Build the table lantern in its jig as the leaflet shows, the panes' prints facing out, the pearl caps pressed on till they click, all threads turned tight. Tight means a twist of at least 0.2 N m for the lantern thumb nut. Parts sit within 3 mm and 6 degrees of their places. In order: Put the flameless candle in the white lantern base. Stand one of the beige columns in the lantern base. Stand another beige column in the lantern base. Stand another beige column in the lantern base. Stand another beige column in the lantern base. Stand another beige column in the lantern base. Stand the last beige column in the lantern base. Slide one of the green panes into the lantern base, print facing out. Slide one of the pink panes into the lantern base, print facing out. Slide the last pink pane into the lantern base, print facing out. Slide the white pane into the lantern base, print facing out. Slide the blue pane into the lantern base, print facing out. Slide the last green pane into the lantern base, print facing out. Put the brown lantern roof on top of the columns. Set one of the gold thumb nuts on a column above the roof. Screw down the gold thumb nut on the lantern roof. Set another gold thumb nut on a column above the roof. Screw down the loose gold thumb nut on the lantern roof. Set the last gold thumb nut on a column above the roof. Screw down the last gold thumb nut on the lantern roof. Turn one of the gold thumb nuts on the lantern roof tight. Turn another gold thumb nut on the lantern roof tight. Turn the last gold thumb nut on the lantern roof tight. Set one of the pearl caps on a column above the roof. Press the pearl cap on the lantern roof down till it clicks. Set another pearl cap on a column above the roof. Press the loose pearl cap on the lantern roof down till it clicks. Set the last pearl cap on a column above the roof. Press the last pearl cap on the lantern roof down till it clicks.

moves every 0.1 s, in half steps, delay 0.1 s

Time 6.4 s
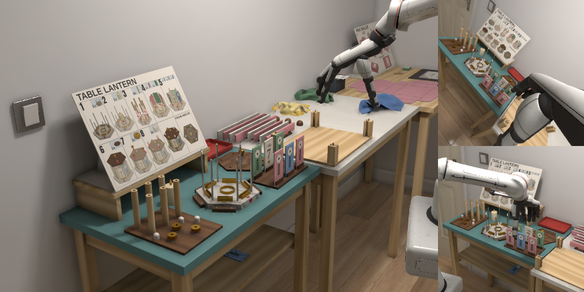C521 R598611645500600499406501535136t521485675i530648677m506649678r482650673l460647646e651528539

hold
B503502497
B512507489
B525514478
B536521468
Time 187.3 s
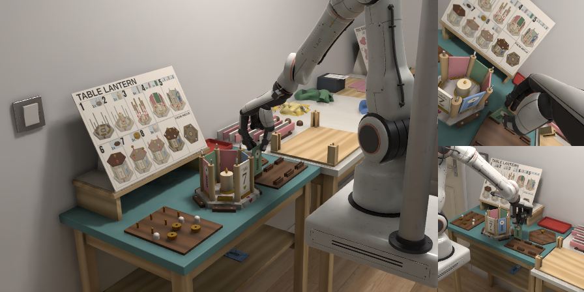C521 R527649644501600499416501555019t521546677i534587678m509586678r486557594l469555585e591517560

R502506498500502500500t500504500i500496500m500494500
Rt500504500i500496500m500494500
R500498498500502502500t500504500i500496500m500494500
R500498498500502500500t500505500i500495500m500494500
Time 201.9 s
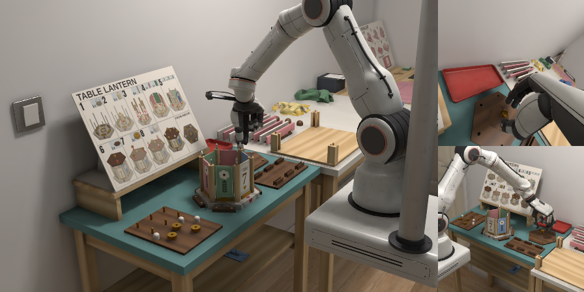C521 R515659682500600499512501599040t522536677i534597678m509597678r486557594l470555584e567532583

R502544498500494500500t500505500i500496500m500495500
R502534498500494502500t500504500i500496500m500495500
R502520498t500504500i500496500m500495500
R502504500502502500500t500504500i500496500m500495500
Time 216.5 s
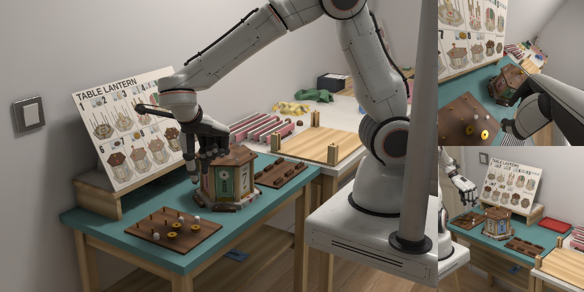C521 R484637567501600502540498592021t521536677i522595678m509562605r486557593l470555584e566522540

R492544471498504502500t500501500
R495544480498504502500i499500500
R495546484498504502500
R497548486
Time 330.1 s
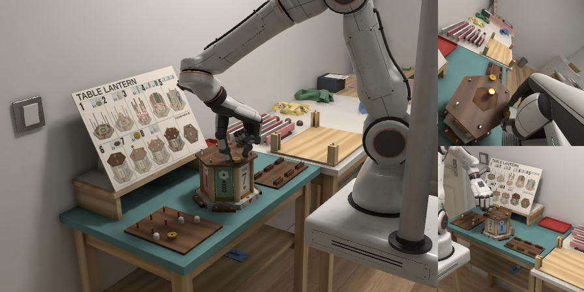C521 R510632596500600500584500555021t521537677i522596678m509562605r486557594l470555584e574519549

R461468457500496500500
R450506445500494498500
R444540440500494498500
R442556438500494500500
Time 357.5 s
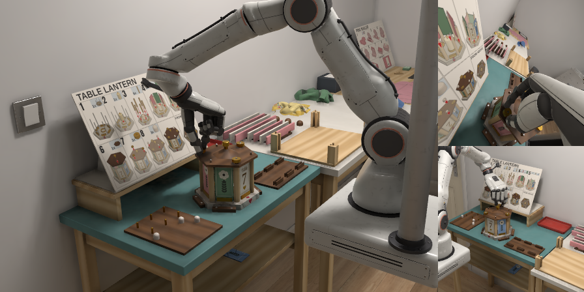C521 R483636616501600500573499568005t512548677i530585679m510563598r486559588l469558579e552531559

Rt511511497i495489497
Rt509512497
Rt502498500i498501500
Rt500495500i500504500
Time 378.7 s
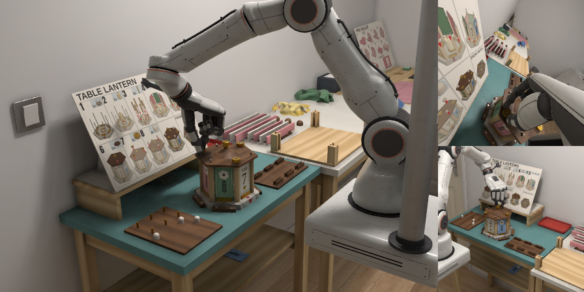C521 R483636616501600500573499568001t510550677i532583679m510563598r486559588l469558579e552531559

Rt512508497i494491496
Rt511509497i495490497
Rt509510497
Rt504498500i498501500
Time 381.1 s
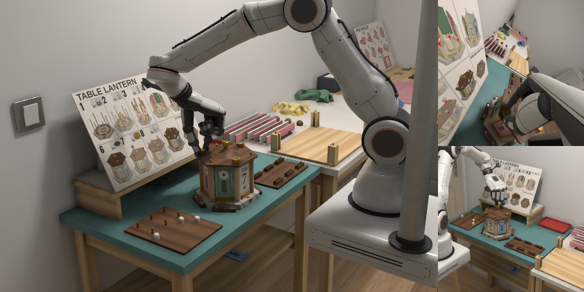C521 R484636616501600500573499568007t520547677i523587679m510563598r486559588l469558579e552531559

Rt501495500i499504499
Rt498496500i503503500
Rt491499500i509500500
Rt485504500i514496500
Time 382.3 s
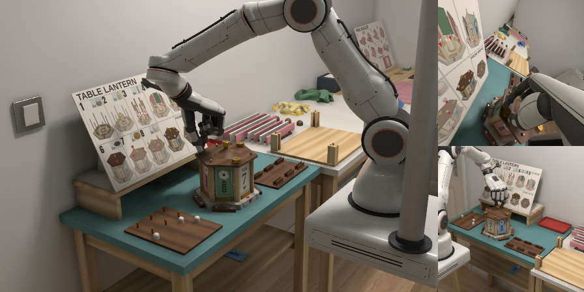C521 R483636616501600500573499568000t507553677i536580678m510563598r486559588l469558579e552531559

Rt511505498i494493496
Rt512506497i494493496
Rt512507497i493492496
Rt512508498i494491497
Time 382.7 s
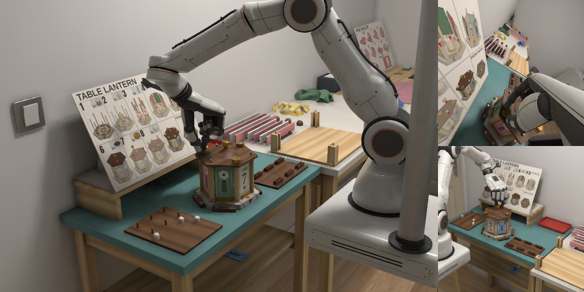C521 R484636616501600500573499568002t512550676i531583678m510563598r486559588l469558579e552531559

Rt511509498i495490497
hold
Rt504497500i497502500
Rt503494500i499505500
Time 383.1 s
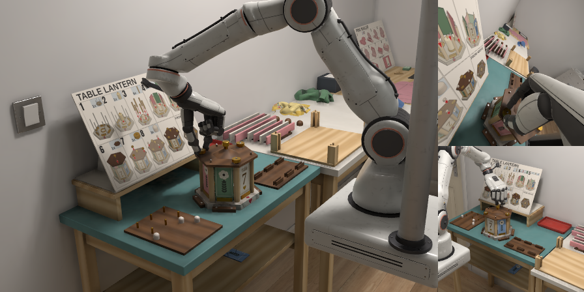C521 R483636616501600500573500568005t519548677i523586678m510563598r486559588l469558579e552531559

Rt501494500i500505500
Rt495497500i506502500
Rt487502500i512498500
Rt484507500i515493500
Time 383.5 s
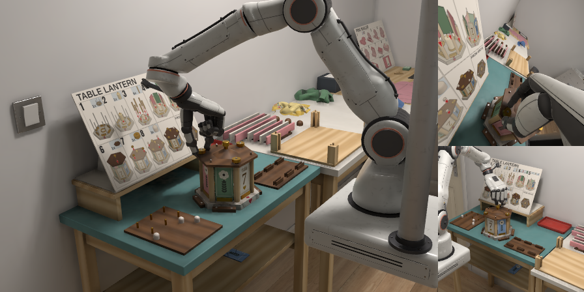C521 R483636616501600500573499568014t518542677i526590679m510563598r486559588l469558579e552531559

Rt488509500i512492500
Rt496509500i504492499
Rt505510499i497490498
Rt509511499i494489497
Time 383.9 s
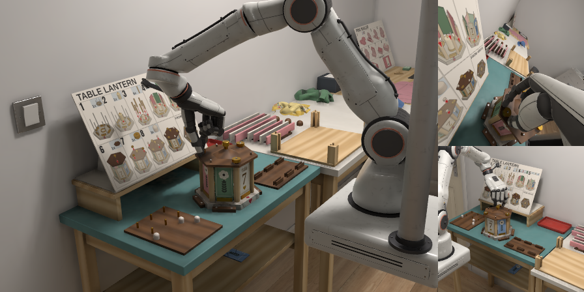C521 R483636616501600500573500568000t504552677i539581678m510563598r486559588l469558579e552531559

Rt509506500i495492498
Rt509505499
Rt509505499i495494497
Rt511504498i494494497
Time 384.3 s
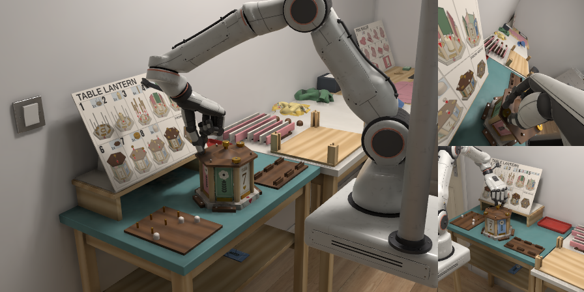C521 R483636616501600500573499568000t507554677i536580679m510563598r486559588l469558579e552531559

Rt512504498i493494496
R504500498500500500500t513505498i493493497
Rt514506498i494493497
Rt513507498i495493497
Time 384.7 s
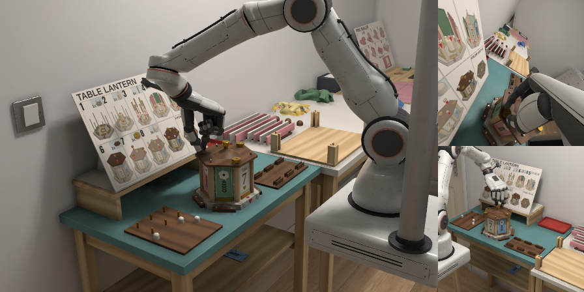C521 R483636616501600500573499568000t513552675i528582678m510563598r486559588l469558579e552530559

Rt510505499i496494498
Rt503501499i498497499
Rt502495501i498504501
Rt501488502i498511502
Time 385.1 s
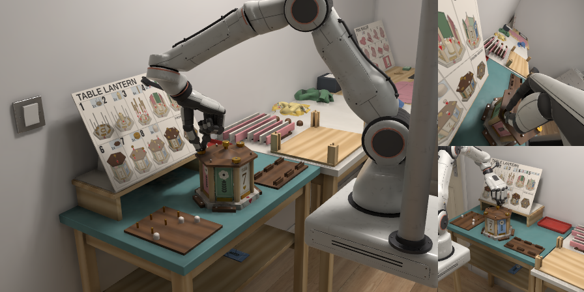C521 R483635616501600500573499568000t521555674i524578676m510563598r486559588l469558579e552530559

Rt501486502i498513502
hold
hold
hold
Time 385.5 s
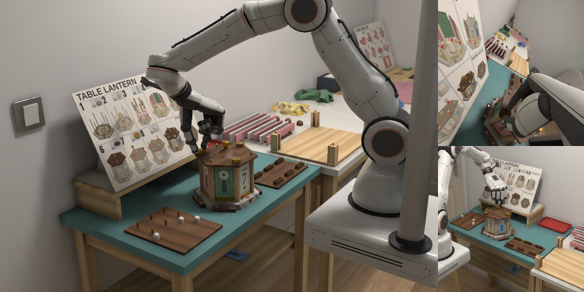C521 R483635616501600501573499568009t522541676i523581675m510563598r486559588l469558579e552530558

hold
Ri500503501m500500501
Rt499500501i498509503m499500503r500500503l501498503
Ri498510503m499500503l501498504
R502498500500500500500i497513503m499500503r500500503l501498504
Rt500501500i497515504m500500503r500499502
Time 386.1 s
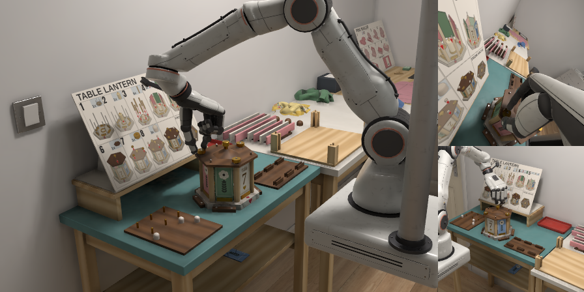C521 R483635616501600501573499568010t521541677i523581675m509563601r486559590l470557582e552530558

Ri498507502r500499502
Ri499500500m500499502
Ri500497499r500499502
R504498500t500498500i500499499m500499501r500499501
R504502500500502500500t500496500i500502500
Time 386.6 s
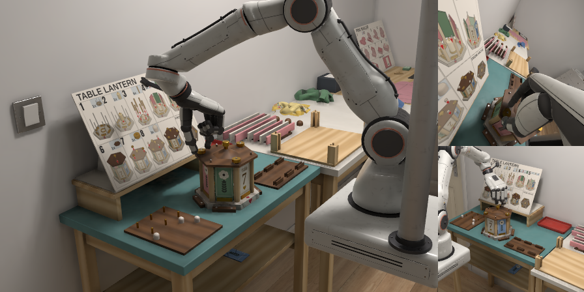C521 R483635616501600501573499568015t521541677i521592678m509562605r486557594l470556584e552531558

R506502498i500503500
R504486498
R504468498
R502464500
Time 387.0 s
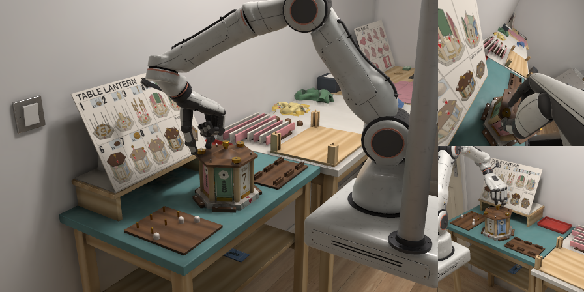C521 R483635616501600501574499568019t521538677i521594678m509562605r486557594l470556584e552530558

R502472500498498500500
R502484500
R504494500500500500500
hold
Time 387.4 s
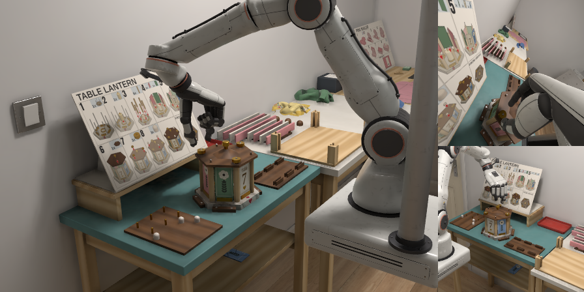C521 R483629616501600500573499568020t521538677i521595678m509562605r486557594l470556584e554529558

R502498500
Ri500501500
Rt500493501i500510502m499500507
Rt500477503i500526503m498503530
Rt500461501i504540501m498534561
Rt501460498i509540497m498580561
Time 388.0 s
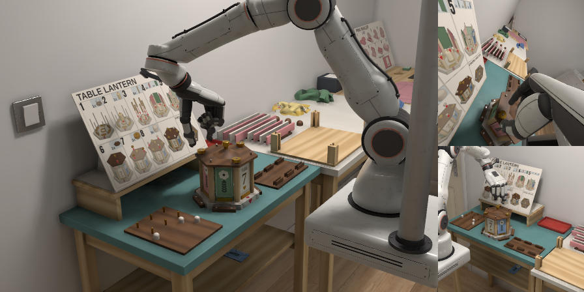C521 R483629616501600500573499568044t521522679i522614681m507562627r486557594l470556584e554529558

Rt501469495i507524496m501581537
Ri508512497m502543509
Rm502517500
Rt500498500
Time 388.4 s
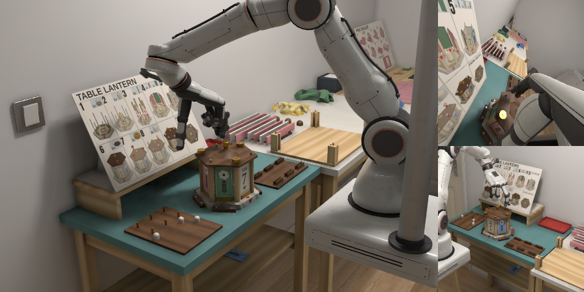C521 R483629616501600500573499568136t522486675i531646678m508643678r486557594l470556584e554529558

hold
hold
Rm500500499
hold
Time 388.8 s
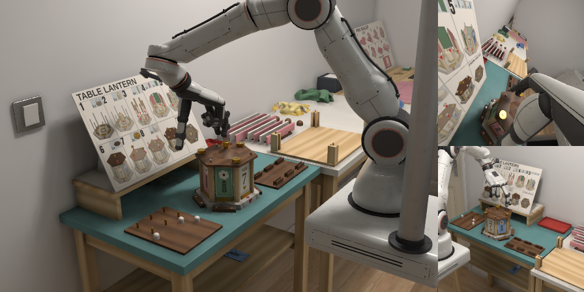C521 R483629616501600500573499568136t522484675i534648677m509649678r486557594l470556584e554529558

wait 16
Rt500508501i500494501m500496500
R504500500t500513501i500488501m500490500
R504500500502498500500t499515501i500486501m500487501
R502500500t499513500i500489500m500487500
R502500498t500513500i500489500m500488500
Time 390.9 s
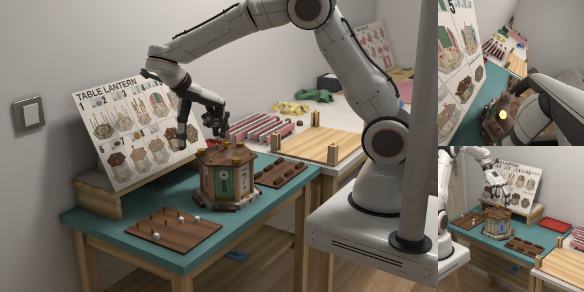C521 R483629616501600501572499569115t521499677i534634678m508637678r486557594l470556584e554529558

Rt500513500i500490500m500488500
R502500498500498498500t500514500i500489500m501488500
R502500500t500512500i500489500m501488500
Rt500510500i500489500m500488500
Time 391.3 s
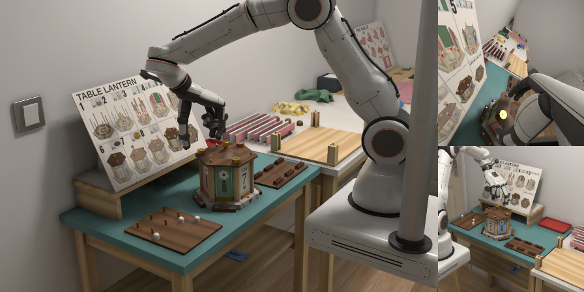C521 R483630615502600501572498569088t521514677i534622678m509624678r486557594l470556584e554529558

R504500500t500509500i500489500m500488500
R504500498500498500500t500508500i500488500m500488500
Rt500509500i500487500m500488500
R502500500t500509500i500487500m500488500
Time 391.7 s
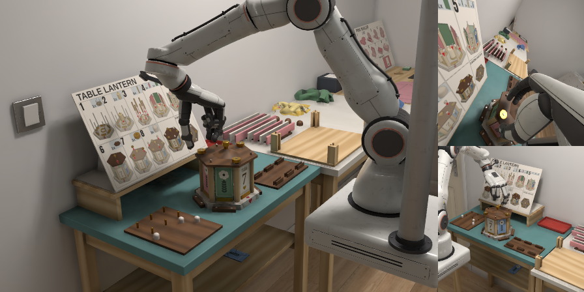C521 R483630615502600501571498570057t521527677i534605678m509606678r486557594l470556584e554529557

R502500500502500500500t500509500i500493500m500488500
R502500500502498500500t500509500i500493500m500495500
Rt500503500m500496500
R502500500t500504500
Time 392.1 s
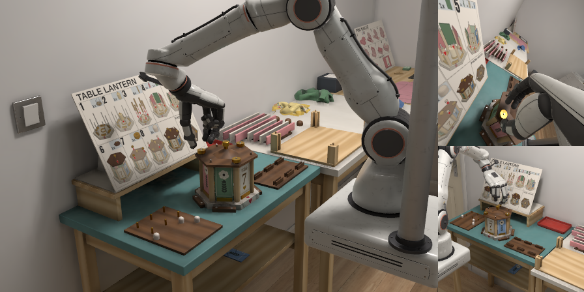C521 R483630615502600502571497571035t521538677i534594679m509594678r486557594l470556584e554529557

R502502500t500502499i500498499m500497499
R504502498500498498500t500506499i499497499m500496499r500500497l500500498
R504500498t500501500i500501500m499500500r500500501l500500501
R502500500m500501501r500500501l500500501
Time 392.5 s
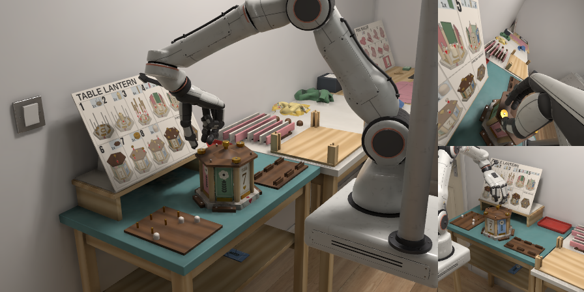C521 R483631615503600502570497571028t521541676i534591678m509591677r486557593l470556584e553529557

R502502500
R502502500502500500500
hold
R504500498500498500500
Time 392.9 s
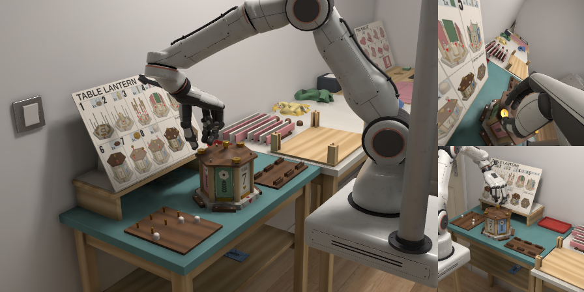C521 R483632615504600502570496571030t521541676i534592678m509592678r486557594l469556585e553530557

R504502498500498500500
hold
R502500500
R502500500500498500500
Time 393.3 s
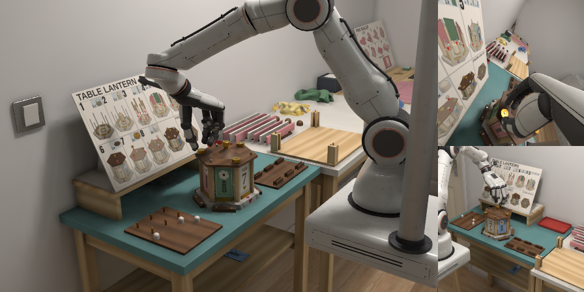C521 R483632615504600503569495572030t521541676i534592678m509592678r486557594l469556585e553530557

R502502500
hold
R502502500
R504502498502500500500
